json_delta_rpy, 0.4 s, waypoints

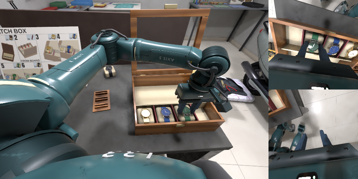R 395 -265 201, 0 -1 -100, 48 -88 1, 45. L 414 7 78, 0 0 -100, -57 82 0, 37. Base. Head 32 45. Camera 99 43 436, 61 37 -70, 52 -85 0

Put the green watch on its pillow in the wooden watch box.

{"left": {"position": {"x": 0.1, "y": -0.1, "z": -7.0}, "grip": 0.28}, "base": {"forward": 0.1, "left": 0.2, "turn_left": 0.0}}
